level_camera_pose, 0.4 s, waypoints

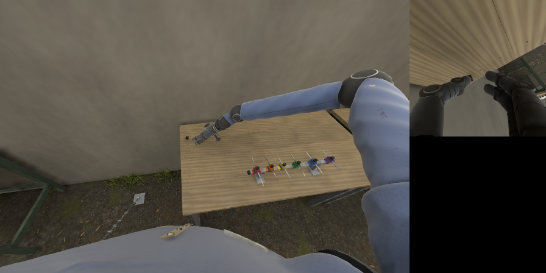R -48 740 599, -61 77 17, -52 -23 -82, 28, tips 0 -26 176, 15 25 178, -15 24 178. Base. Camera 831, 0 77 64, 100 0 0
R488685400439577517448477418028t500500500i500500500m500500500 B500500500

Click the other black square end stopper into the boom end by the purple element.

R470690416420553527452469418028t500501499 B500500499
